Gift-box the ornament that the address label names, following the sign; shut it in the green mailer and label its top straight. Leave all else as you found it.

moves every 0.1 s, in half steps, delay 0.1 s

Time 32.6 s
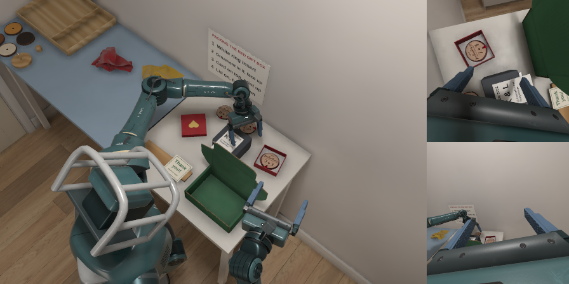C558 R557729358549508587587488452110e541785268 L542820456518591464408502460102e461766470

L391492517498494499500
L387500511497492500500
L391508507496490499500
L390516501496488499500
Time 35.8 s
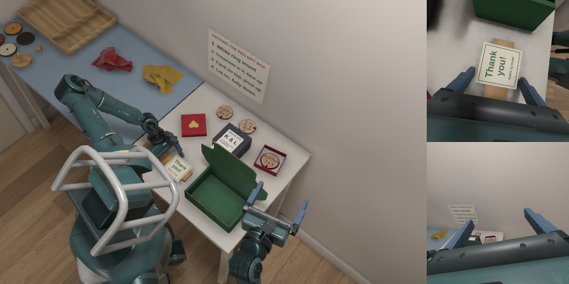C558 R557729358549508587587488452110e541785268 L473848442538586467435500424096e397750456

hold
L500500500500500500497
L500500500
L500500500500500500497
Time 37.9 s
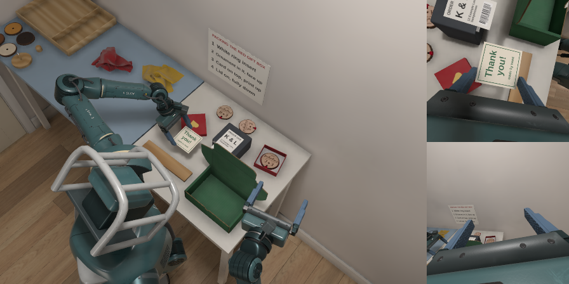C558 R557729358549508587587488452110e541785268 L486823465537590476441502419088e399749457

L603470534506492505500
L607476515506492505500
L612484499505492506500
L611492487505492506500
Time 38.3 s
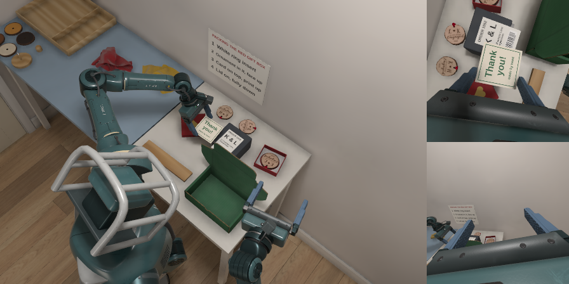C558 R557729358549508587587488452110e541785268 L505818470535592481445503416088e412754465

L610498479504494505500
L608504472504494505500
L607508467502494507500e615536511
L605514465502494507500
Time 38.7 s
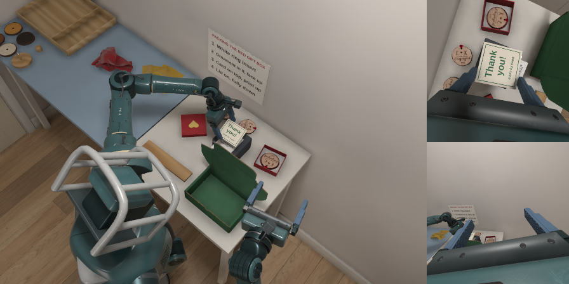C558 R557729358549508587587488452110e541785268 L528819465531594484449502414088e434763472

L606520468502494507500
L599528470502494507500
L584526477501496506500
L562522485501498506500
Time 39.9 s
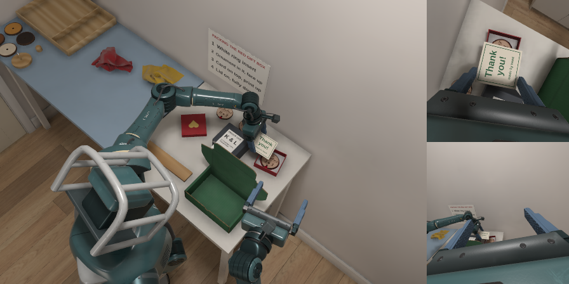C558 R556729358549508587587487452110e541785268 L558826456525596487453500412088e469772467

L544548473
L527548485
L511540496
L503532500
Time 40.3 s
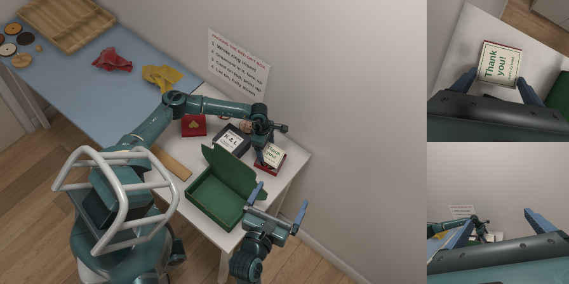C558 R557729358549508587587488452110e541785268 L566835452525596487453500411088e478776462

L498530499
L498528499
L500526500500500500507
L500516500
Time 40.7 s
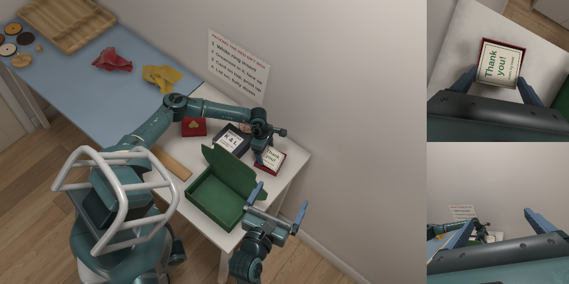C558 R557729358549508587587488452110e541785268 L566842452525596487453500412088e478779461

hold
L500500500
hold
hold
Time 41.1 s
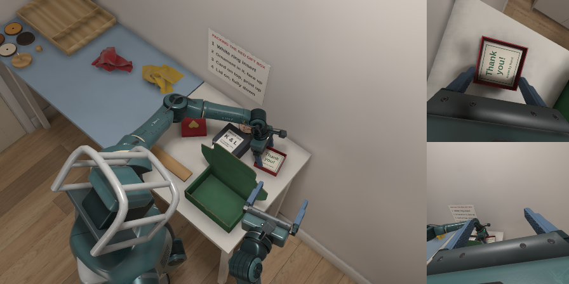C558 R557729358549508587587488452110e541785268 L566843452525596487453500412095e478779461

hold
hold
L500488500
L496474502498500499516
L485454509497494498500
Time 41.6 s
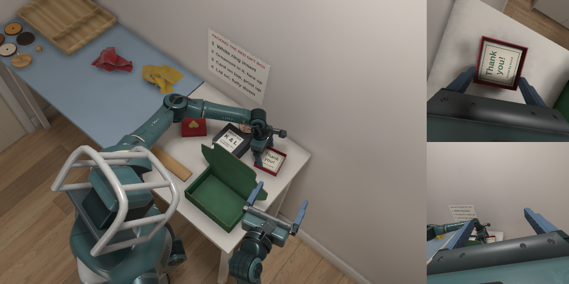C558 R557729358549508587587488452110e541785268 L566842452525596487453500412095e478779461

L467442520495488494500
L443436531493482489500
L421440540491480488500
L407452544492480491500
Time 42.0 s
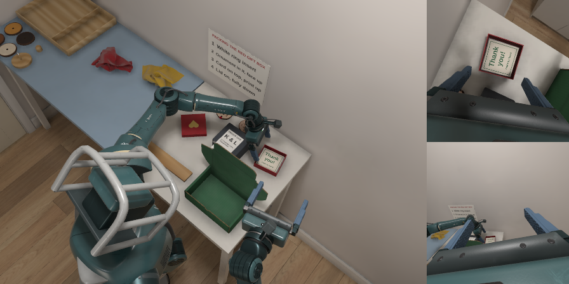C558 R557729358549508587587488452110e541785268 L560831456531594486460499408110e468775467

L404462545492480491500
L402474545492480491500
L397484544493482492500
L396494543495482494500
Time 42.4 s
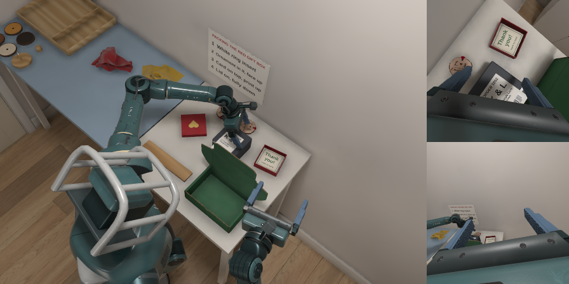C558 R557729358549508587587488453110e541785268 L540823465540591486474496404110e444767472

L396502543496482492500
L397512541498482493500
L397522541499482494500e409458470
L398532543501482496500
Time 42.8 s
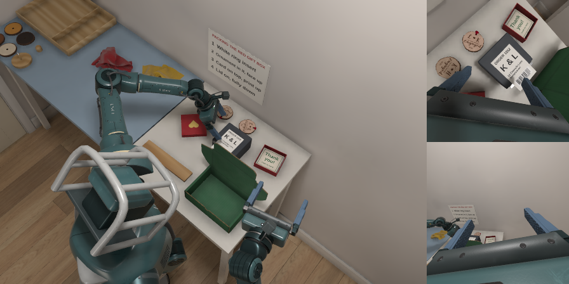C558 R557729358549508587587488453110e541785268 L515823474547587490488495401110e416754467

L403538544502482497500
L405546548503482500500
L411548550506482499500
L428542543506486499500
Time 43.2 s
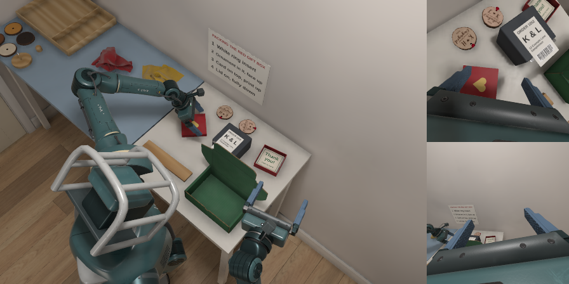C558 R557729358549508587587488452110e541785268 L494832484550586498502497400110e405748461

L449532534504490501500
L474518520
L492506507
hold
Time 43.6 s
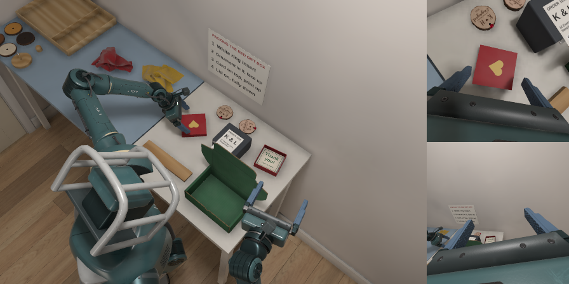C558 R557729358549508587587488452110e541785268 L485837489550586503508500400110e403748460

hold
hold
L515514504500498500500
L531526506
L535530507500498500500
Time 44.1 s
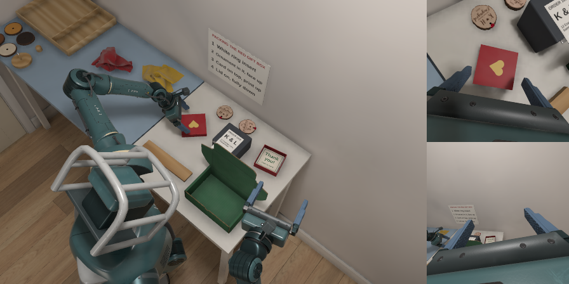C558 R557729358549508587587487452110e541785268 L487839490550587504508500400110e406749462

L529526505
L516524502502498501500
L506526502
L502526501
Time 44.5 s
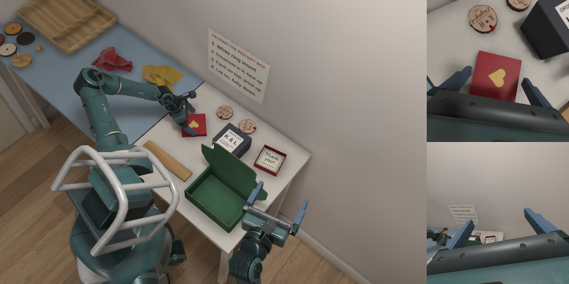C558 R557729358549508587587488452110e541785268 L492844491550587505509500400110e410751464

L500526500
L500516500
hold
hold
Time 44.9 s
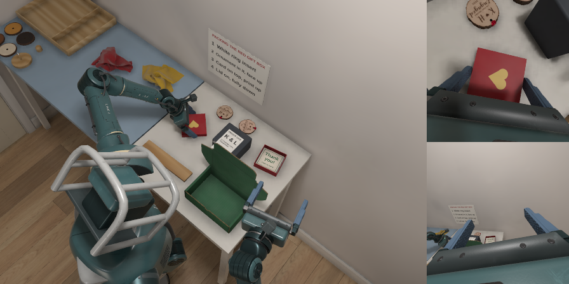C558 R557729358549508587587488452110e541785268 L492849491549587505509500400110e413753466

L500500500500500500496
hold
L500500500500500500496
hold
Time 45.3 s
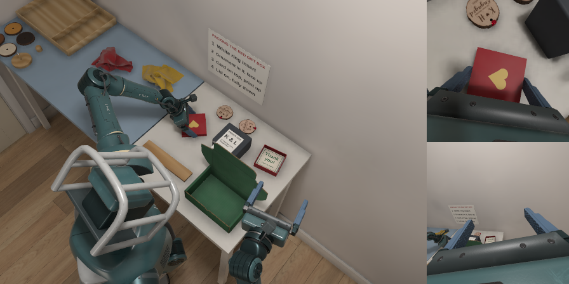C558 R557729358549508587587488452110e541785268 L492849491549587505509500400105e413753466

L500500500498500499496
hold
L500502500500500500496
hold
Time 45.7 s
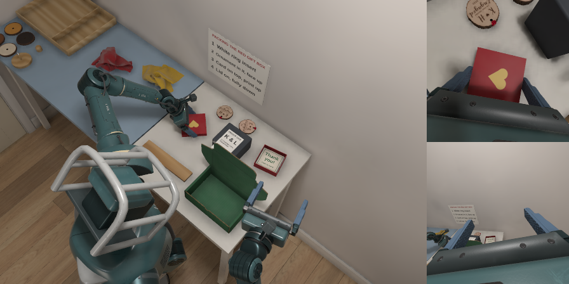C558 R557729358549508587587488452110e541785268 L492849491550587505509500400104e413753466

hold
L501484498
L501462498
L507438501500508497500e473492486
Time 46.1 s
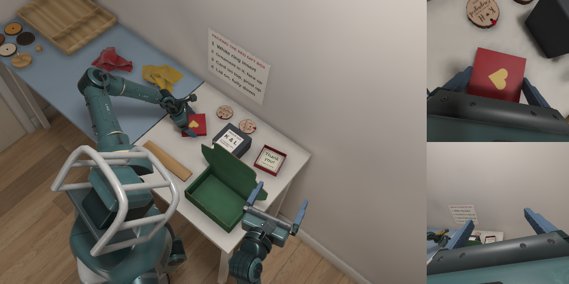C558 R557729358549508587587488452110e541785268 L492848491550587505509500400103e412753465

L518424499500516497500e474500488
L540416491498524496500
L560416481496528495500
L578426472496530495500
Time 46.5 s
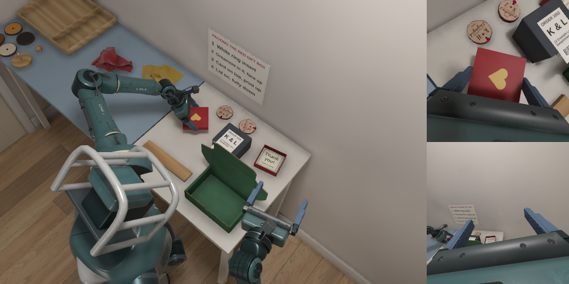C558 R557729358549508587587487452110e541785268 L496833490551586499500499400103e408752463

L589438460496530495500
L595456452498526496500
L595470447500524497500
L595484442500520500500
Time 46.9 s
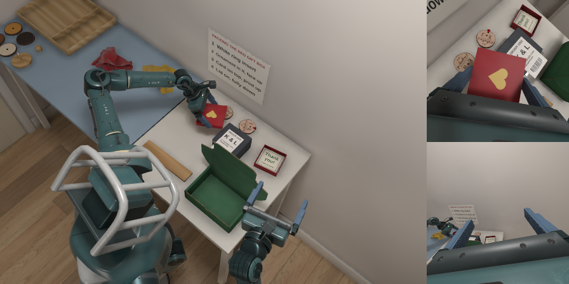C558 R557729358549508587587488452110e541785268 L517820481552584485477497403103e420757469

L595492440502520501500
L597502436502518501500
L595510440504516501500
L594520441504516501500
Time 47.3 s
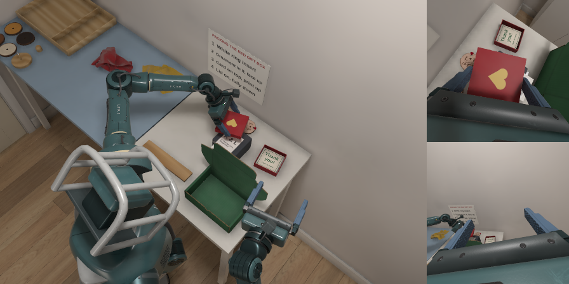C558 R557729358549508587587488452110e541785268 L534818470549585479465498406103e434763472

L590526443505516504500
L574526454503512502500
L554522466503508502500
L528512484503504500500
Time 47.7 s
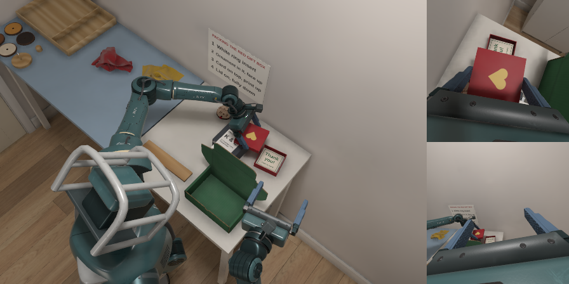C558 R557729358549508587587488452110e541785268 L553823459545586477455499411103e454769471

L509504495
hold
hold
hold
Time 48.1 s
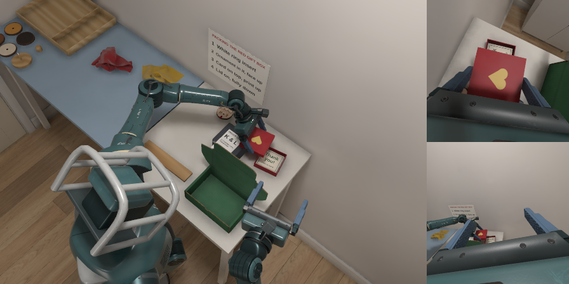C558 R557729358549508587587487452110e541785268 L556825457545587477453501412103e458771470

L529500482502500491500
L557504463505500481500e531504493
L568526454506500476500e539514489
L559546460506500479500
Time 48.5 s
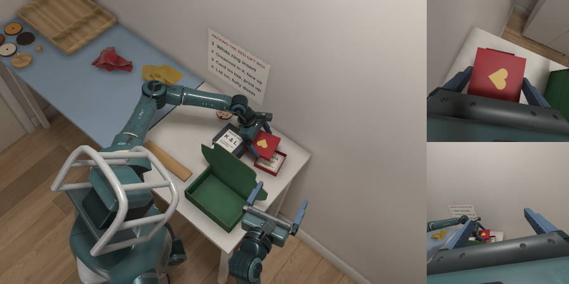C558 R557729358549508587587488452110e541785268 L564825452552583479453507412103e460771469

L534560476
L512558491501500496500
L502542501
L499526502
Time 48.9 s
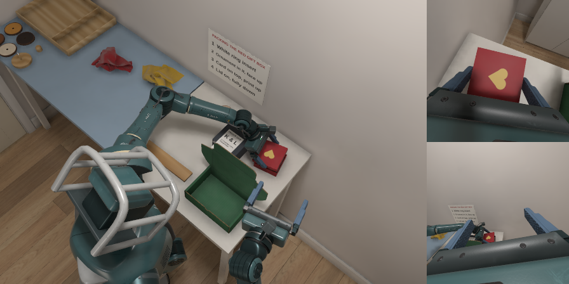C558 R557729358549508587587488452110e541785268 L570837448557580480453512412103e466776467

L502514501
L506510502
L509504502
L512502501
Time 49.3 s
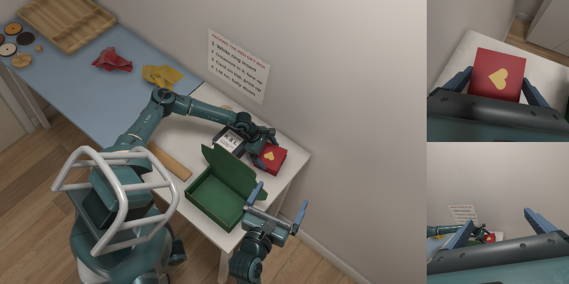C558 R557729358549508587587488452110e541785268 L571840449557580480453512412103e467778466

L512502504498498503500
L512504504498500506500
L509506502498500509500
L507506501497500510500
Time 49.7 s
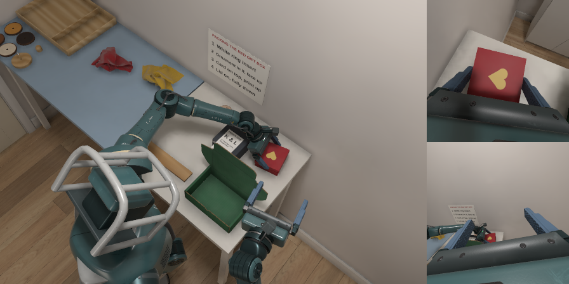C558 R557729358549508587587488452110e541785268 L573841449555581479453509412103e470779465

L506506502497500510500
L508506503497500510500
L506508502497500510500
L506508499498500509500
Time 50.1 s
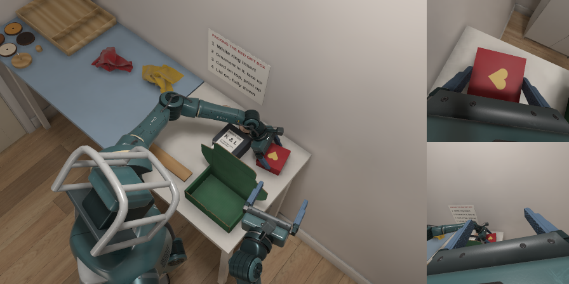C558 R557729358549508587587488452110e541785268 L575842450548585478453503412103e475779463

L503510500498500509500
L503510500497500508500
L502512501
L502516501
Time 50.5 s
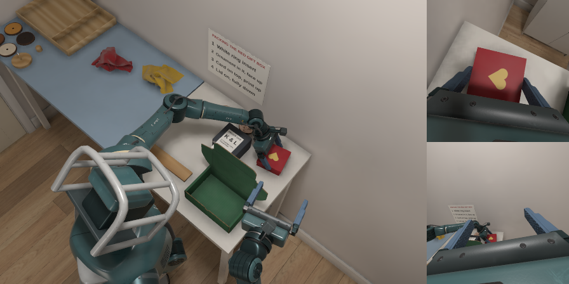C558 R557729358549508587587488452110e541785268 L575844450544587476453499412104e478780461

L500520500
L500522500
L500518500
L500512500500500500506
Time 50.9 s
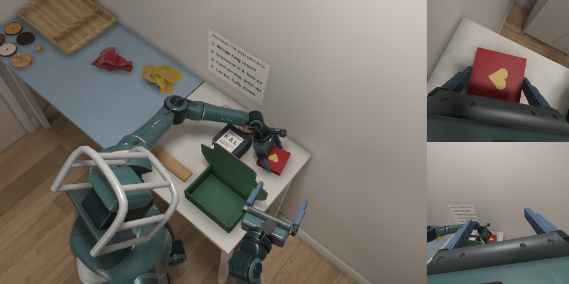C558 R556729358549508587587487452110e541785268 L575846450545586477453500412105e478781460

hold
hold
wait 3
R525504510491496505460 L498494499
R551506519480492510460 L498474499
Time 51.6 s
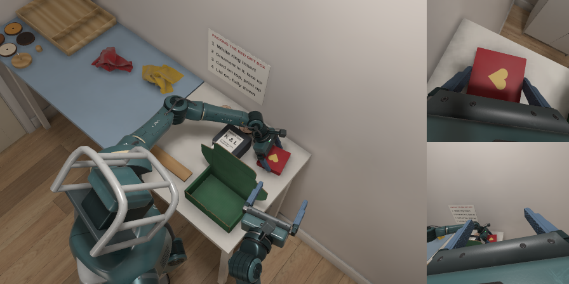C558 R557729358548508587587487453110e541785268 L575846450545586477453501412105e478781460

R568508527473490515460 L498446496
R565508527471492515460 L495424491
R559508531468494518460 L490406480
R555508530468494518460 L488400470500498503500
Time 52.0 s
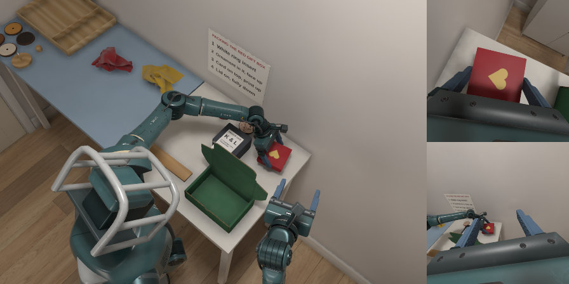C558 R572731365540534585592489462070e545773273 L574832447544586476453500412105e476775463

R544508524473496515460 L483398464
R535506517480500510460 L480396457502498501500
R518502509489502504460 L477398454
R506500502496500502460 L477400452
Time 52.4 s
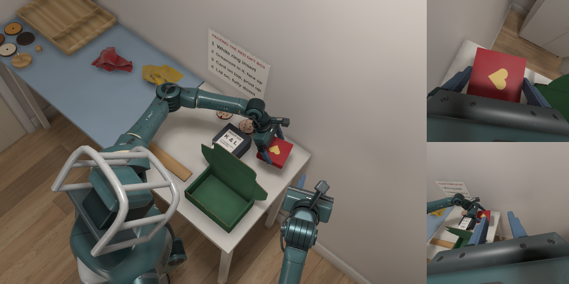C558 R579732368535549580593491465038e547765279 L571813440544587478455500411105e474769465

R500502500500500500466 L477406452e498464503
L476404449500498500500e504460501
R500500500 L475408448
L473408444
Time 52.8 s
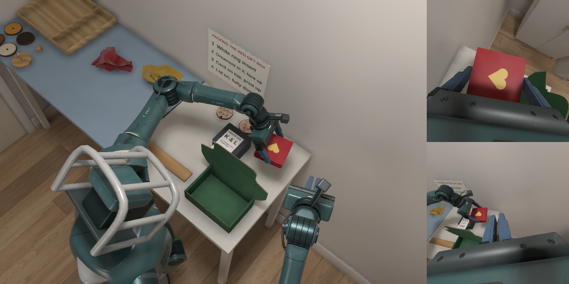C558 R579732369535549580593491465000e547764280 L565791428544587478456500410105e473760466

L471408442
L470410444
L467412441
L464412439
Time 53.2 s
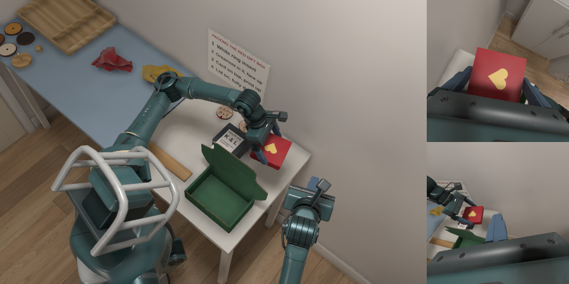C558 R579732369535549580593491465000e547764280 L560774418544587478456500410105e475755465

L461416439
L460422441
L464438449500502500500
L471456462e506468489
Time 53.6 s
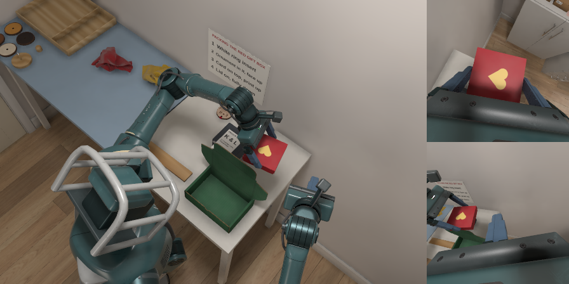C558 R579732369535549580593491465000e547764280 L552757405545587478456499410105e479747462

L485478481
L495492494
hold
hold
B499500501
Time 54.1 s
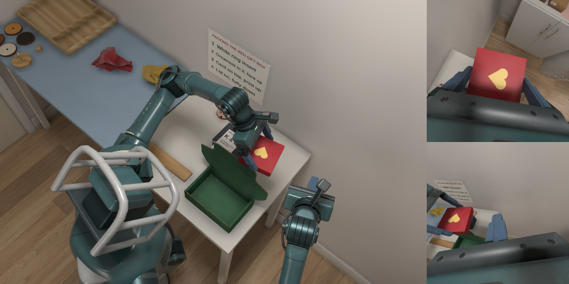C558 R579732369535549580593491465000e547764280 L550753401544587477455499410105e480743460

B497498507
R500500500 B494494518
B490490532
B485487546
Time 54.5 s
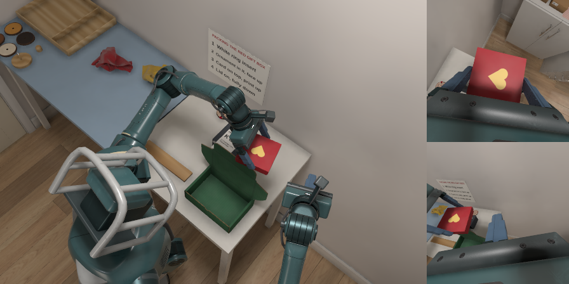C558 R577732371533549581594491468000e547764281 L546753403545587479458499409105e477743460

B482483557
B479480566
B477478573
B476477577
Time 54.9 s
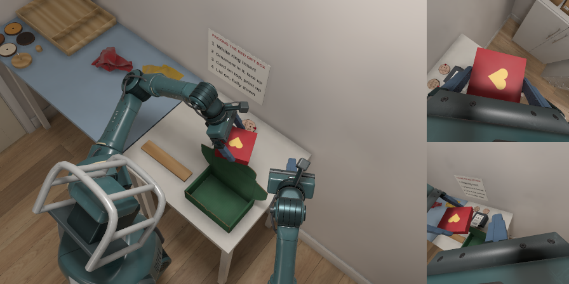C558 R563732384518549585598491484000e549764289 L528753411548587486474499403105e452743455

B475476579
B476476578
B477477574
B479479569
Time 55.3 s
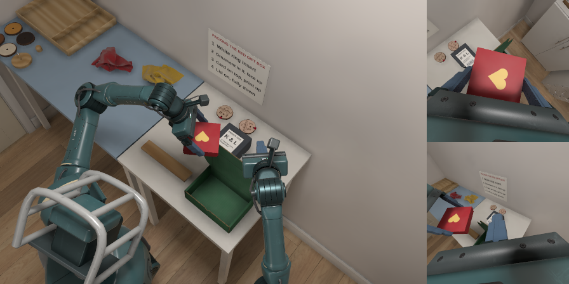C558 R542732397499549587599491506000e550764302 L502753415550587498497499400105e418743442

B481482561
B484486549
B488489538
B492493526
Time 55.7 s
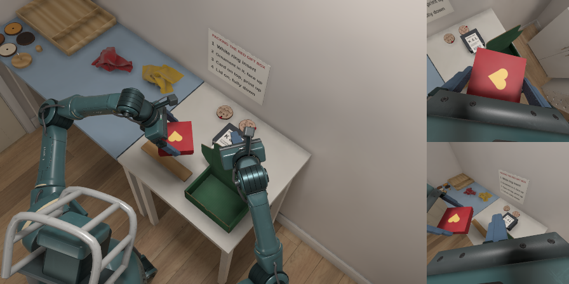C558 R524732404483549586597491524000e548764313 L481753415550587507514499401105e390743423

hold
hold
hold
hold
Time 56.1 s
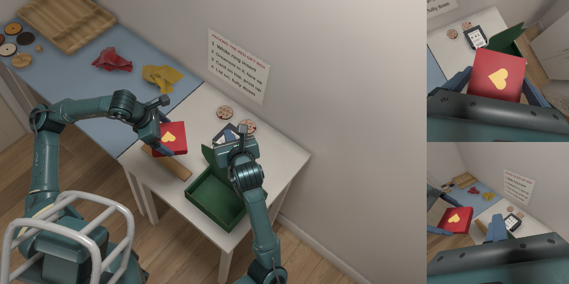C558 R522732405482549585596491526000e548764314 L479753415549587507516499401105e388743421

hold
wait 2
R500502500 L500502500
R500512500e500512500 L500512500e500512500
R500528500e500528500 L500528500e500528500
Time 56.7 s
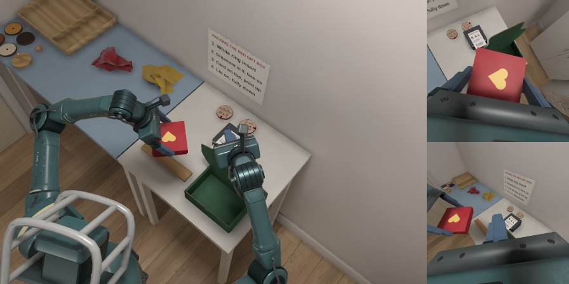C558 R522732405482549585596491526000e548764314 L479753415549587507516499401105e388743421

R500542500e500542500 L500542500e500542500
R500552500e501550498 L500552500e498548501
R500552500e501550498 L500552500e498548501
R500548500e499546498 L500548500e498546501
